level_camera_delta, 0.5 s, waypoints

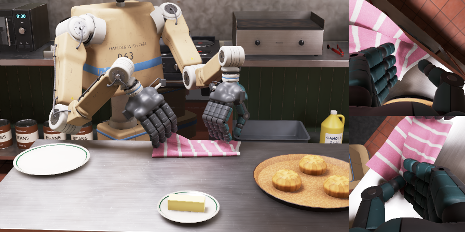R -46 623 1550, 49 87 9, 50 -20 -84, 0, tips 0 -17 180, 43 3 183, 14 3 183, -14 3 183, -43 3 183. L 188 634 1600, -2 99 -13, 83 9 54, 50, tips 0 40 180, 43 -36 184, 14 -36 184, -14 -36 184, -43 -36 184. Camera 1592, 0 34 94, 100 1 0

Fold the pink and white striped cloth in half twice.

R500500501500500500501t500522490i500490495m500490495r500490495l500490496 L500501500500500500501t500500500i500500500m500500500r500499500l500499500
